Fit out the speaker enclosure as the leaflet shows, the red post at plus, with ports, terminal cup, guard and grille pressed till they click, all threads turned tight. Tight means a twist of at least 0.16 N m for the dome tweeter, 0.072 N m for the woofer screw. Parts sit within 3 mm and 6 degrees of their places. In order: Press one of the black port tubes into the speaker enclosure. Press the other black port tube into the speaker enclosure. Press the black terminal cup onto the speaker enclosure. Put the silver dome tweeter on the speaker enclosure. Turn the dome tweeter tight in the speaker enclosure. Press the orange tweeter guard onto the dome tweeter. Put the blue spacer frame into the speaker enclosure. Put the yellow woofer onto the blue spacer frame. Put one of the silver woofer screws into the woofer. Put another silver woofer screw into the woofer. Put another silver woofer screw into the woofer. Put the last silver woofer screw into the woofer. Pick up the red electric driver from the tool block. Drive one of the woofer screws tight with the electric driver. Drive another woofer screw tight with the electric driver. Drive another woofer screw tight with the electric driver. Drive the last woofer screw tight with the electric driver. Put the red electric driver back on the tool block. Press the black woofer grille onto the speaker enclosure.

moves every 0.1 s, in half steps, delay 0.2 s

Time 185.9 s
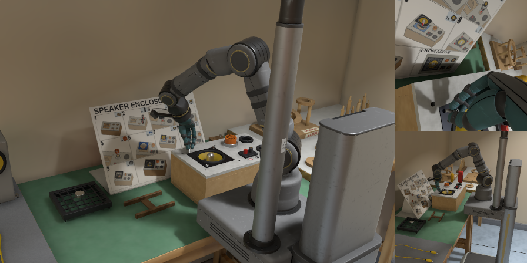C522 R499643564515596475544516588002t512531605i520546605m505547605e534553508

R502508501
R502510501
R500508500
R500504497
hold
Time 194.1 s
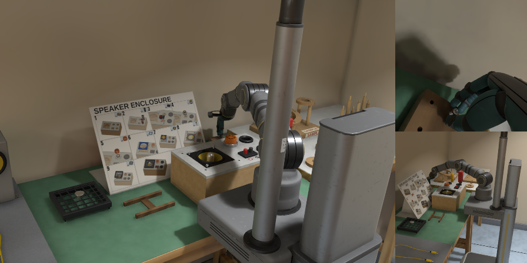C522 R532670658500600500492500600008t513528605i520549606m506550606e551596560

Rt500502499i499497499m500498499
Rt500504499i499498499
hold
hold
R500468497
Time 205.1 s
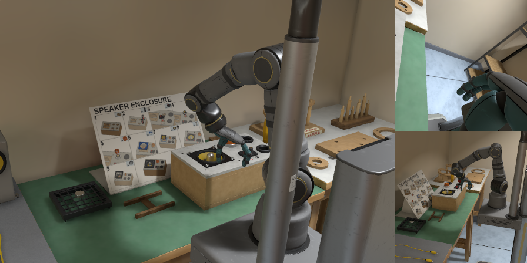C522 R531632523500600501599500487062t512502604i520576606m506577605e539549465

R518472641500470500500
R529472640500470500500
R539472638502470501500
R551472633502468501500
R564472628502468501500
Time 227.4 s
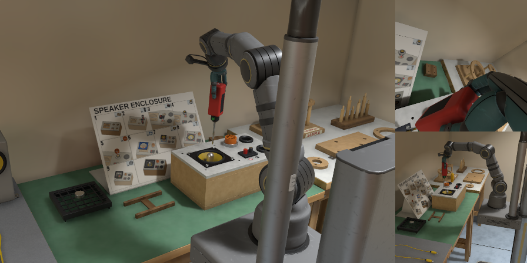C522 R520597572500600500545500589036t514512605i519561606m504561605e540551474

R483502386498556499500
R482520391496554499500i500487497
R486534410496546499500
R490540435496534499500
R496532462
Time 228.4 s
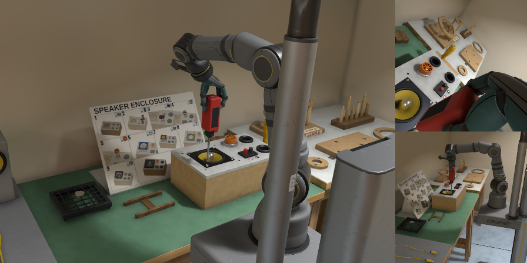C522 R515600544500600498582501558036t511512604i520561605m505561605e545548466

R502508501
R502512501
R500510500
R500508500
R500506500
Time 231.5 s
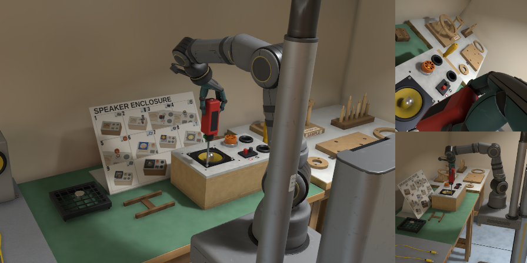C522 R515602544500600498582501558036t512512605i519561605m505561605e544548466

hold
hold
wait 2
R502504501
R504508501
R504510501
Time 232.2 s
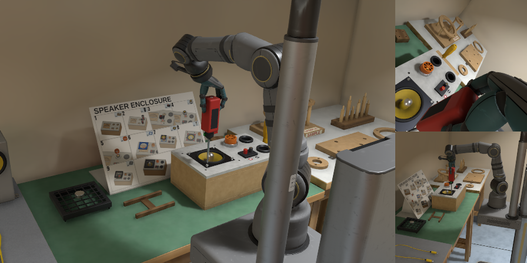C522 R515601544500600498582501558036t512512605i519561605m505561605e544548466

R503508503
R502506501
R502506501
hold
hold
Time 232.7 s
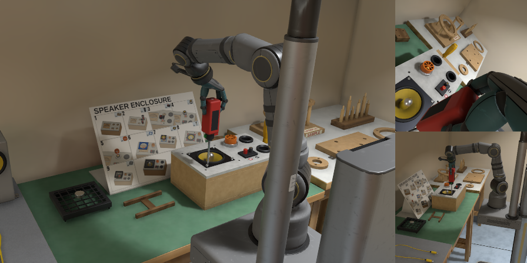C522 R515603544500600498582501558036t512512605i519561605m505561605e545548466

hold
R499500502
R499494502
R500488500
R502484501
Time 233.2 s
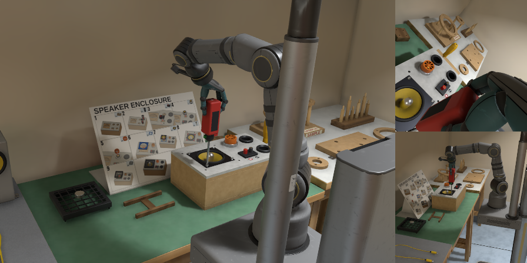C522 R515603544500600498582501558036t512512605i519561605m505561605e544548466

Rt501527493m500488496
hold
hold
hold
R499500502
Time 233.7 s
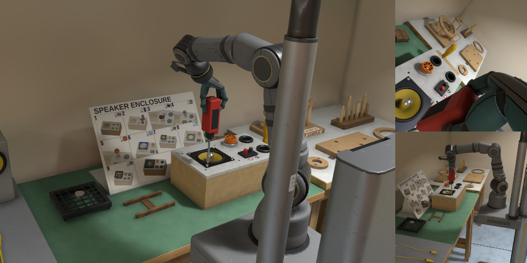C522 R515601544500600498582501558036t511512604i519561605m505561605e545548466

R496504502
R495508503
R496508502
R499506502
R502504501
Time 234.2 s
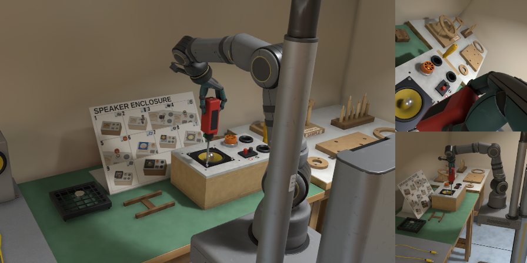C522 R515603544500600498582501558036t511512604i519561605m505561605e544548467

hold
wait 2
R500496500
R500490500
R500486500
R502484501
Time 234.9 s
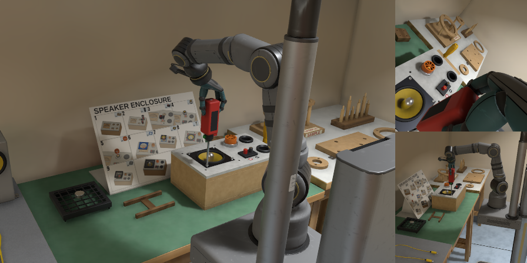C522 R515603544500600498582501558036t511512604i519561605m505561605e544548467

R502488501
hold
hold
hold
R503502503
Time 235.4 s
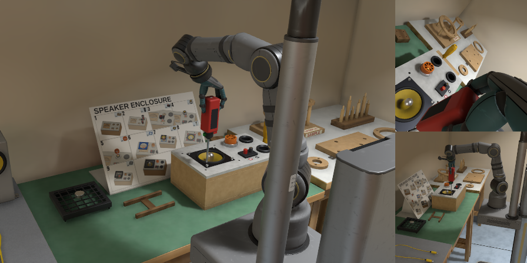C522 R515601544500600498582501558036t511512604i519561605m505561605e544548466

R505506504
R505508504
R503508503
R502506501t503527493
R502504501
R502502501
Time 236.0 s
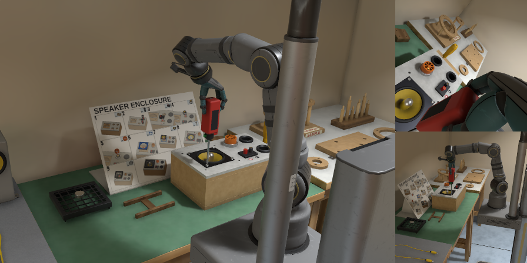C522 R515602544500600498582501558036t511512604i519561605m505561605e544548467

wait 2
R502496501
R502492501
R500486503
R499484502
R500486500
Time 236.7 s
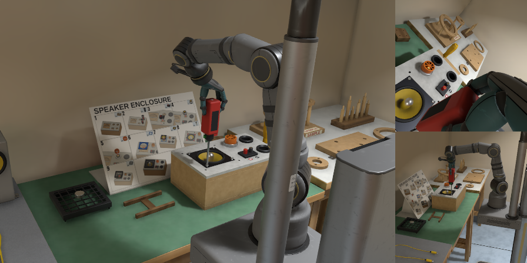C522 R515603544500600498582501558036t512512604i519561606m505562605e544548467

hold
hold
hold
hold
R501504498
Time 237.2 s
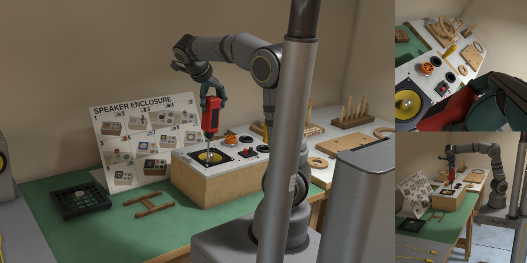C522 R515601544500600498582501558036t512512604i519561606m505562605e544548466

R500508497
R500510497
R501508498
R501506498
R502506501
hold
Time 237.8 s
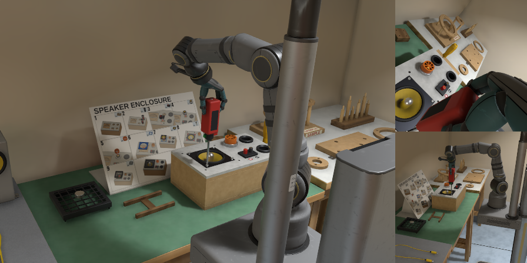C522 R515603543500600498582501558036t512512604i519561606m505562605e545548466

hold
hold
R500504500
R500508500
R500512500
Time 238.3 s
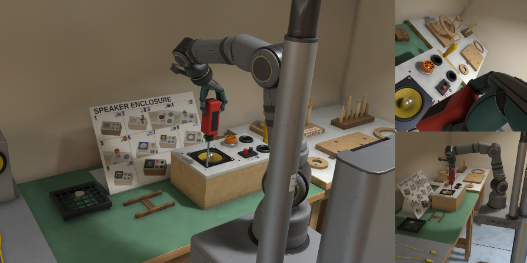C522 R515603543500600498582501558036t512513604i519561606m505562605e544548466

R500514503
hold
hold
R499512502
hold
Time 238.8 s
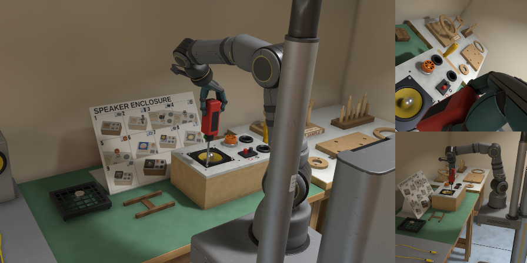C522 R515603543500600499582501558036t512512604i519561605m505561605e544548466

hold
hold
hold
R500512503
hold
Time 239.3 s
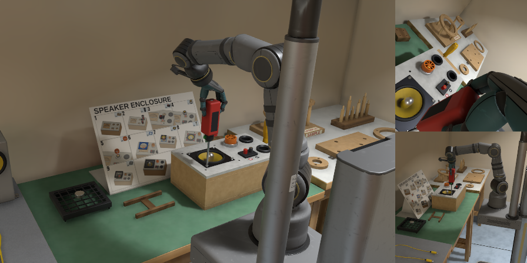C522 R515604543500600499582501558036t511512604i519561605m505561605e544548466

hold
R499512502
hold
hold
hold
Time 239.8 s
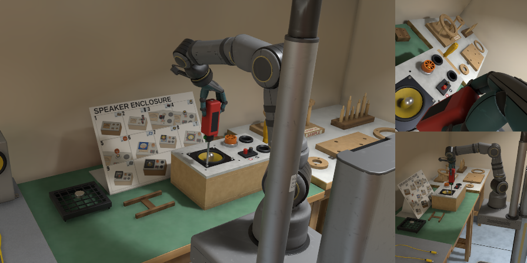C522 R515604543500600499582501558036t511512604i519561605m505561605e544548466

hold
hold
R502512501
hold
hold
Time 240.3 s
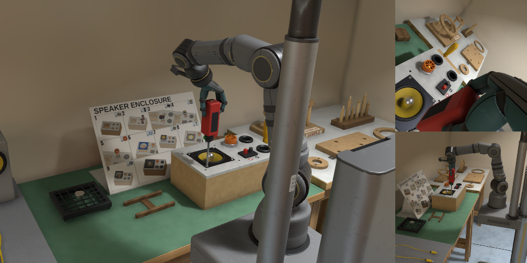C522 R515604543500600499582501558036t511512604i519561605m505561605e544548466

hold
hold
hold
hold
R499510502t504527493
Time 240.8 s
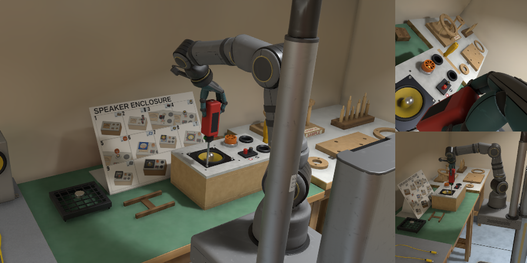C522 R515604543500600498582501558036t511512604i519561605m505561605e545548466

hold
R499510502
hold
hold
hold
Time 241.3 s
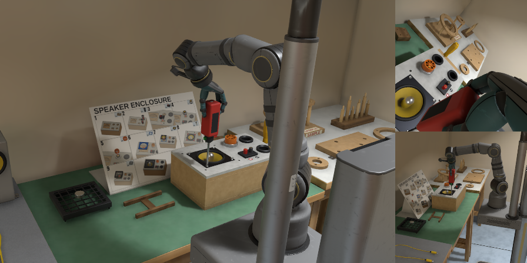C522 R515604543500600498581501558036t510512604i519561605m505562605e544548466

hold
R502510501t509527494i499489497m499486496
hold
Rt514527494
Rt517528494i498492498
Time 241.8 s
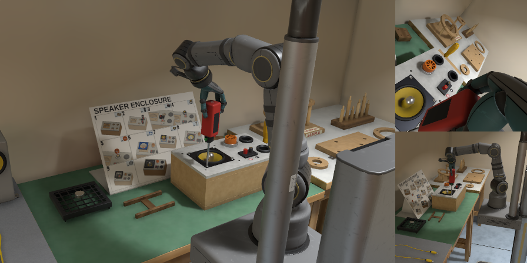C522 R515605543500600499581501559035t503512603i520558605m506562605e545548466

Rt520528494m497485496
Rt521528494
Rt522529493m497485495
R502510501
hold
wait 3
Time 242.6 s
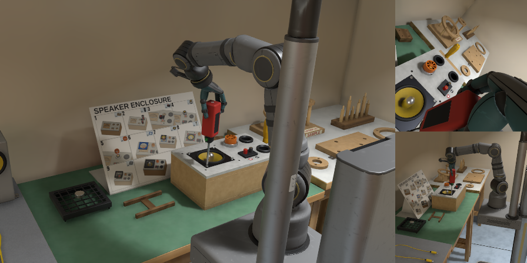C522 R515605543500600499580501560035t502512603i520557604m505563605e545548466

Rt522529493i498491498m498485496
hold
hold
hold
hold
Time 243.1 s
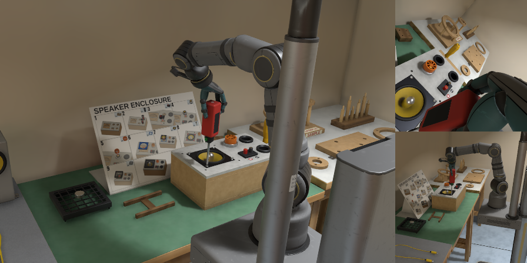C522 R515605543500600499580501560036t504512603i519558605m505563605e545548466

R500502503498498499500
R500496503498490499500
R500494503500476500500
R500494503500466500500
R499496504500458500500
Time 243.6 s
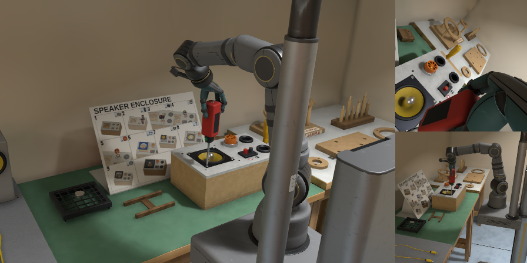C522 R515604543501600498576501565036t507512604i519559605m504562605e547548465

R499496504500454500500
R499494504500456500500t514529492i498488497m500488496
R500494503499458502500
R500494503500462500500
R500494503500466500500
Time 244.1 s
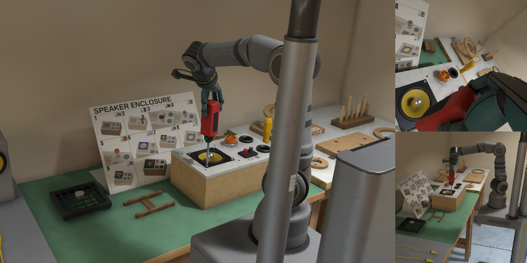C522 R515604544501600498552501586036t518512605i518561605m503560605e555547463

R499492502500478500500t503527493
R499490502
Rt498526493i501485496m501491496
Rt496526493
Rt494526494
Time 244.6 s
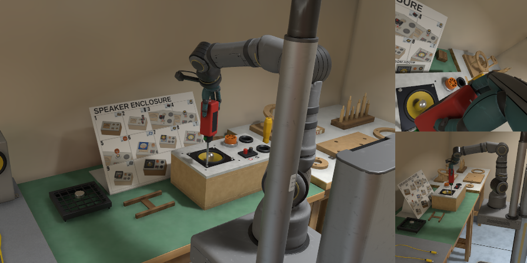C522 R515603544502600498538501593034t524513604i517562606m503559605e559546461

hold
Rt495526493m500490496
hold
R498488506502500501500t496526493m500489496
R488468516
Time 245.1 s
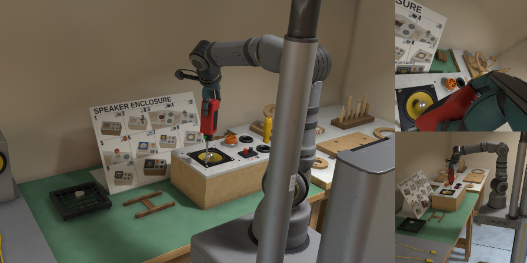C522 R515603544502600498538501593036t518513605i519562605m504561605e559546461

R478454531502502501500
R466452545502508501500t498526493i499486497
R461462554503518503500
R461474556502528501500
R459488562502536501500e391530543
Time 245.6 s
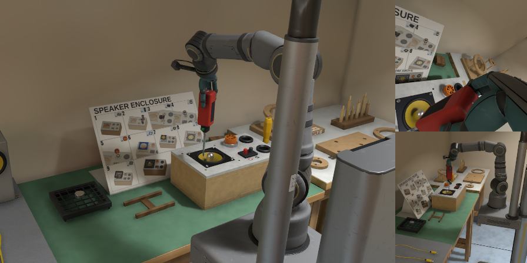C522 R510596550501600499541500591036t514512604i519561605m505561605e551547464

R451498574500540500500e373548559
R448514571500536500500e385558564
R460530555500524500500t500527494i499487497
R477536533500514500500
R492524515
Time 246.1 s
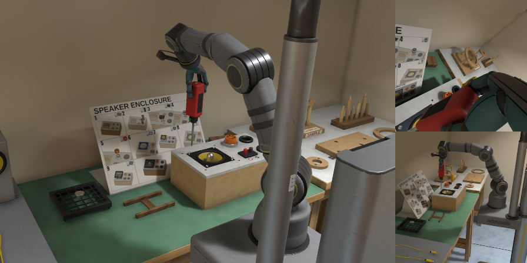C522 R501597563500600499562501578036t513512604i519561605m505561605e529556475

hold
hold
hold
R506504500
R507508498
R507510498
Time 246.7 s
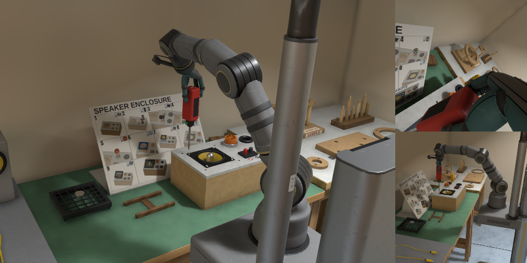C522 R499600565500600499564500576036t511512605i519561605m505561605e527557477

R503508500
R502508501
R502508501
R502506501
R503504500
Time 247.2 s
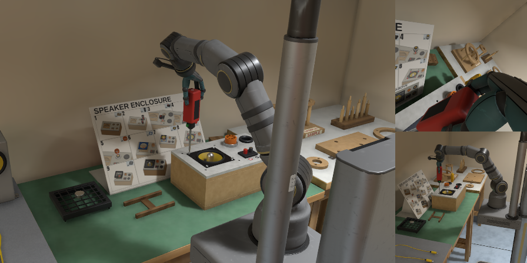C522 R500602565500600499564500577036t511512605i519561605m505561605e527557477

hold
hold
hold
R499498502
R499492502
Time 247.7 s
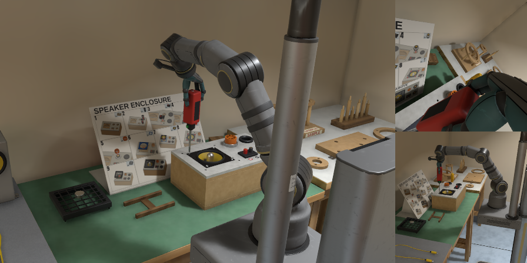C522 R500603565500600499564500577036t511512605i519561605m505562605e527557477

R499488502
R502484501
hold
hold
hold
hold
